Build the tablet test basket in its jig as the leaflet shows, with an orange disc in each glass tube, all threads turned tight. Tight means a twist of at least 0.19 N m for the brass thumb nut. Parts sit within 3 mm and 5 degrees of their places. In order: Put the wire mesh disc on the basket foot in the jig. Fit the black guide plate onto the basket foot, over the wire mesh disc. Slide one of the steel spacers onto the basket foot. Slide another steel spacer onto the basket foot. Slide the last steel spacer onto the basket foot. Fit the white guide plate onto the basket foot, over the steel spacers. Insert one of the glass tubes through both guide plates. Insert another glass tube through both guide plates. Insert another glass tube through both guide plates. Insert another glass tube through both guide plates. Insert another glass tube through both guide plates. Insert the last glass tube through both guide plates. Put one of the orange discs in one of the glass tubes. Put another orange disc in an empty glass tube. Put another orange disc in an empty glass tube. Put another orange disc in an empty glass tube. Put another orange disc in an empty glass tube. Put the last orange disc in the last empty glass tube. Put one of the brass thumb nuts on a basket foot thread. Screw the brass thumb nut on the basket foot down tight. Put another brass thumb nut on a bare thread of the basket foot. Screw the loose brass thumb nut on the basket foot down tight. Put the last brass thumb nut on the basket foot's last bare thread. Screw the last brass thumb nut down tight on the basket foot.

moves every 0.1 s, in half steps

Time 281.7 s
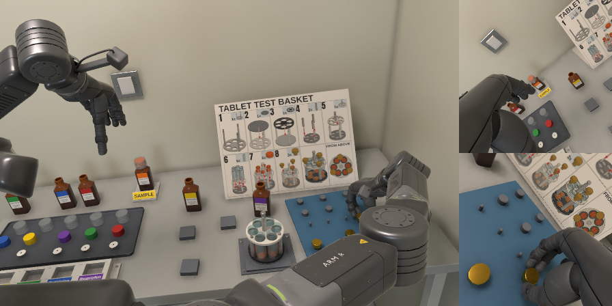C531 R570672440500600500455500589020t515529625i524563626m506564625r490540566l478539560e550608352 L433579411500600500498500400096t515512623i521394624m504394625r487393622l472396602e361567383

Rt500499500i499500500m500495500
Rt500504499i499499500m500499500
Rt501509498i499497499m500498499r500500498l501500498
Rt501512496i500495498m500498498r500500497
R498492496t500509498l501500497
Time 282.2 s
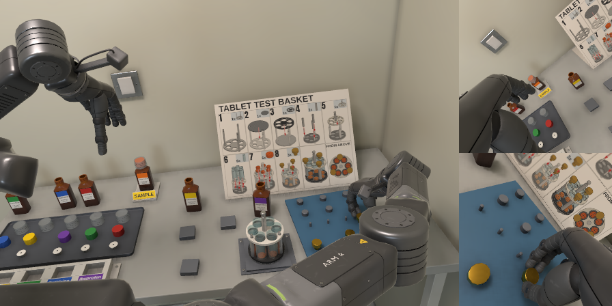C531 R570672440500600500455500589018t516530624i524562626m506564625r490540565l479539558e550608352 L433579411500600500498500400096t515512623i521394624m504394625r487393622l472396602e361567383

R495470496t500509498i499494499m500496499r500500497e506480495
R491442496i499494499m500495499r500500497l500500498
R475418490500502500500l500500498
R458410480500504500500r500500497l500500498
R438416470500506500500t501510497l501501498
